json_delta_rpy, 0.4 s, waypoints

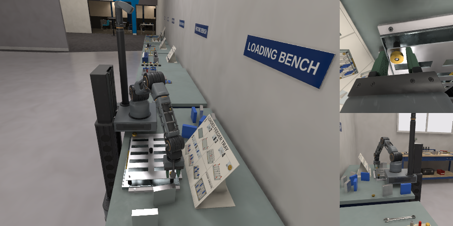R 251 -494 65, 0 0 -100, -100 -6 0, 43. Base. Camera 147 -1170 779, 10 88 -47, 100 -8 4

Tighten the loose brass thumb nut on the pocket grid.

{"arm": {"position": {"x": 0.0, "y": 0.0, "z": -0.1}, "rotation": {"roll": 0.0, "pitch": 0.0, "yaw": 2.7}, "grip": 0.00}}
